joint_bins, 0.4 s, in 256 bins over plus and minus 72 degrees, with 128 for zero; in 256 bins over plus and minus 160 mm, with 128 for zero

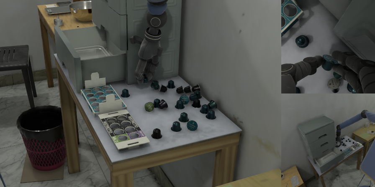R joints 85 28 -113 84 -56 10 109, 809 -89 48, -9 23 -97, 79 60 7, 18, tips 0 -22 176, 15 16 177, -15 21 178. Torso joints 790. Base. Camera 225 -1342 695, 37 81 -46, 91 -42 0

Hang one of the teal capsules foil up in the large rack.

125 147 132 155 130 107 167 6 128 128 128 128 128 128 128 128 128 127 128 128 128
